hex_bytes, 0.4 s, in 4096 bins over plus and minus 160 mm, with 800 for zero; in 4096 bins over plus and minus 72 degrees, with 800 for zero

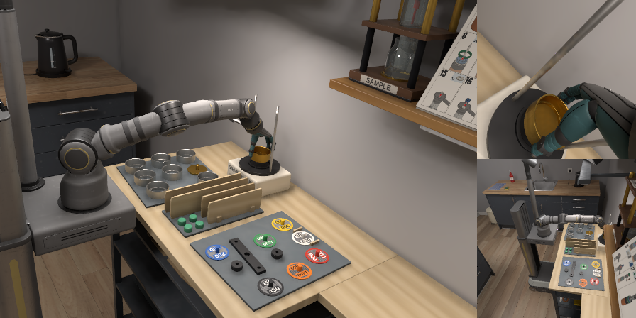R 135 692 1482, -1 100 0, 83 1 56, 72, tips 12 -4 105, 20 81 105, 5 80 105. Base. Camera 1663, 4 44 90, 100 -8 0

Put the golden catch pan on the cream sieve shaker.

7FA8028057FB7FE8034C1800800800800800800800800800800800800
